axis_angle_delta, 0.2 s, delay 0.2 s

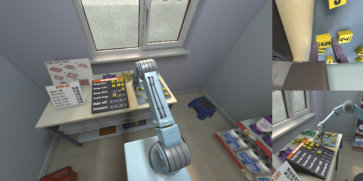R 669 32 53, 2 0 -100, 41 -91 1, 32. Camera 18 168 732, 67 -14 -73, -21 -98 0

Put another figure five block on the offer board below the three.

position: -0.4 3.4 5.4; rotation: -0.04 -0.19 0.98 16.9; gripper: 0.1
